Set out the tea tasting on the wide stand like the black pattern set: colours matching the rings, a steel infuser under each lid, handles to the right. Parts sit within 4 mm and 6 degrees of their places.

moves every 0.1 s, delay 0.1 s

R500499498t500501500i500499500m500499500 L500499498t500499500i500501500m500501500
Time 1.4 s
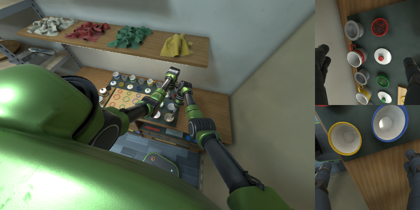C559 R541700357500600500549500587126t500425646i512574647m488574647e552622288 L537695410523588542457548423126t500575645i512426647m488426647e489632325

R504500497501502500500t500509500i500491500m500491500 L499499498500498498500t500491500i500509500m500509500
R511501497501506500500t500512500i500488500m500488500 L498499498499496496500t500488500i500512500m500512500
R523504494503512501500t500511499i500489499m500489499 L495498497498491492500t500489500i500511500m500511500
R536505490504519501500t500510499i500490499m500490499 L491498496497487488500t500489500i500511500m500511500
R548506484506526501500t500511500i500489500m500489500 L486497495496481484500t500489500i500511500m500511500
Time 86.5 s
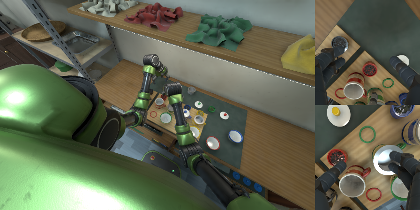C559 R528665361519598509547499412076t500453645i512546646m488545647e542643263 L510658400497599515599501517080t500549646i512452647m488452647e471644315

R587498490500502501500 L577498500495494498500
R587499490500502501500 L577498500495494498500
R588499490500502501500 L577499500495495498500
R588499489500502501500 L576501499495495498500
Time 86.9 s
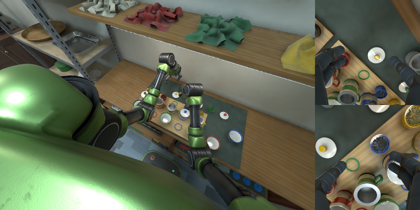C559 R555665358518598509545499411076t500453645i512546646m488545647e552646259 L534658400497600508597501523080t500549646i512452647m488452647e482639320

R588500489500502501500 L576504499496495498500
R587502489500502501500 L575508499496495498500
R586506490500502501500 L573514499497496498500
R585511490500502501500 L568520499497497498500
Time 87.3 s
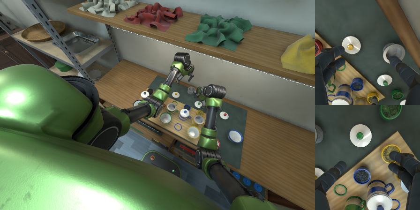C559 R582665355517598508543500410076t500453645i512546646m488545647e562647258 L557659400499600503596501528080t500549646i512452647m488452647e493631324

R578520491 L557529499498497499500
R568527492500502500500 L544534499
R548530494 L528534499
R529528495 L514529499500499499500
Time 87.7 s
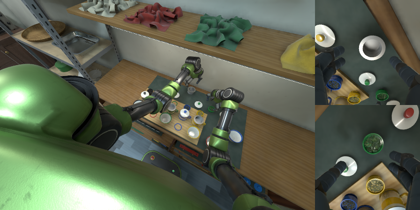C559 R605672353516598507542500409076t500453645i512546646m488545647e571645257 L575668400499600500595501531080t500549646i512452647m488452647e503621327

R513519497 L505518499
R504511498
hold
hold
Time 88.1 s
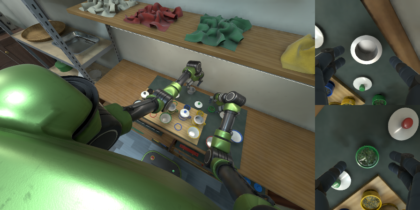C559 R611678352516598507541500409076t500453645i512546646m488545647e573646256 L578674400500600500595500532080t500549646i512452647m488452647e506619327

hold
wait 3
R498499500 L497499499
hold
hold
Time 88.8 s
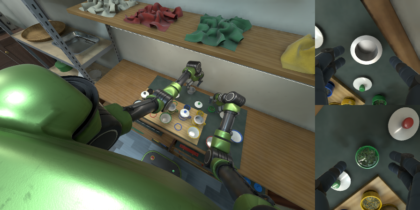C559 R611678352516598507541500409076t500453645i512546646m488545647e573646256 L578675400500600500595500532080t500549646i512452647m488452647e506620327

hold
hold
R500506500t500506500i500494500m500496499 L499505499t500498500m500501500
R500513500 L499511498t500494500i500503500m500504500
R500521500i500494501m500495500 L499516498t500498500i500500499m500501500
